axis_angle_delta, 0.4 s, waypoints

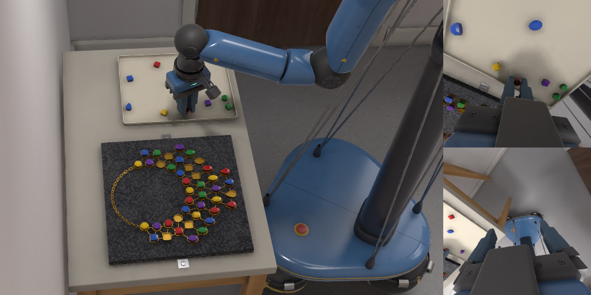R 532 11 141, 0 0 -100, 0 -100 0, 94. L 416 360 31, 0 0 -100, -56 -83 0, 15. Base. Camera -69 1438 1387, 21 -58 -79, -90 -44 9

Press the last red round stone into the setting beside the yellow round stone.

right position: 0.0 0.0 0.0
left position: -0.4 3.0 2.9; rotation: 0.00 -0.01 1.00 9.3; gripper: 0.0
base: 0.0 0.0 0.0
